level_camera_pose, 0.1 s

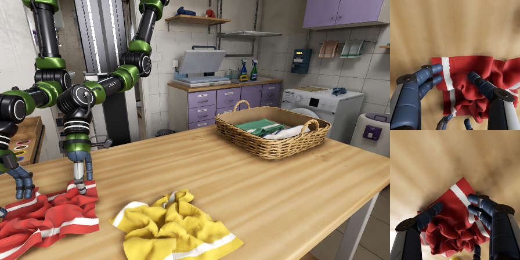R -458 354 406, 6 100 0, 1 0 100, 46, tips 0 -31 145, 12 31 146, -12 31 146. L -319 352 485, -6 100 -2, 36 0 -93, 46, tips 0 32 146, 12 -31 147, -12 -31 147. Base. Camera 1263, 0 36 93, 100 0 0
R386588352506600500501500600046t500500500i500500500m500500500 L420588371494600498536500407046t500500500i500500500m500500500 B500500500

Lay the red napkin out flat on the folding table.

R385589352m500501500
